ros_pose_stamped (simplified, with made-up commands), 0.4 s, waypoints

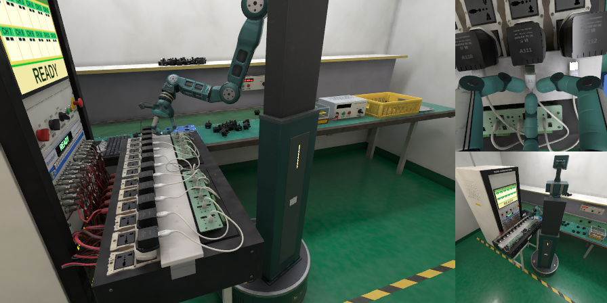R 335 344 158, 6 21 -98, 53 -84 -15, 16, tips 0 -18 137, 15 8 137, -12 7 135. Base. Camera -684 745 540, 72 -56 -41, -62 -79 -2
pose: {position: {x: 0.3349, y: 0.3442, z: 0.1581}, orientation: {x: -0.957, y: -0.269, z: -0.057, w: 0.094}}
gripper: {position: 0.0161}
thumb: {thumb_x: 0.0000, thumb_y: -0.0178, thumb_z: 0.1367}
index: {index_x: 0.0147, index_y: 0.0085, index_z: 0.1367}
middle: {middle_x: -0.0124, middle_y: 0.0071, middle_z: 0.1354}
base: {forward: 0.0000, left: 0.0000, turn_left: 0.000}

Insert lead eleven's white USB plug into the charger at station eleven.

pose: {position: {x: 0.3356, y: 0.3477, z: 0.1580}, orientation: {x: -0.957, y: -0.269, z: -0.057, w: 0.094}}
gripper: {position: 0.0127}
thumb: {thumb_x: 0.0000, thumb_y: -0.0159, thumb_z: 0.1356}
index: {index_x: 0.0125, index_y: 0.0074, index_z: 0.1346}
middle: {middle_x: -0.0120, middle_y: 0.0075, middle_z: 0.1355}
base: {forward: -0.0001, left: 0.0000, turn_left: 0.000}
